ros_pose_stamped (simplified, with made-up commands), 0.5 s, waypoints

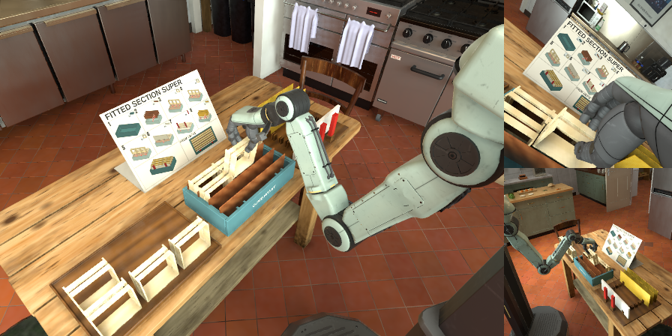R 591 204 214, 16 6 -99, 85 50 17, 28, tips 19 31 148, 31 78 150, 8 78 150, -13 51 69. Base. Camera -170 447 871, 68 -25 -69, -32 -95 2
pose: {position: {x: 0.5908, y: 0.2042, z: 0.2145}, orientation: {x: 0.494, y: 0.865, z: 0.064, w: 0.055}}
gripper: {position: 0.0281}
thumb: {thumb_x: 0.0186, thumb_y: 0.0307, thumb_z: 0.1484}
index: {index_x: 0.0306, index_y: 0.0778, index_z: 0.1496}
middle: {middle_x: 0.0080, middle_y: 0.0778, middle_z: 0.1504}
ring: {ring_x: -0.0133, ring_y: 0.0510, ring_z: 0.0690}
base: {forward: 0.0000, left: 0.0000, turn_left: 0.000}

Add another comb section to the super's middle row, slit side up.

pose: {position: {x: 0.5910, y: 0.2046, z: 0.2100}, orientation: {x: 0.494, y: 0.867, z: 0.043, w: 0.044}}
gripper: {position: 0.0131}
thumb: {thumb_x: 0.0191, thumb_y: 0.0380, thumb_z: 0.1472}
index: {index_x: 0.0305, index_y: 0.0758, index_z: 0.1496}
middle: {middle_x: 0.0078, middle_y: 0.0736, middle_z: 0.1491}
ring: {ring_x: -0.0132, ring_y: 0.0510, ring_z: 0.0689}
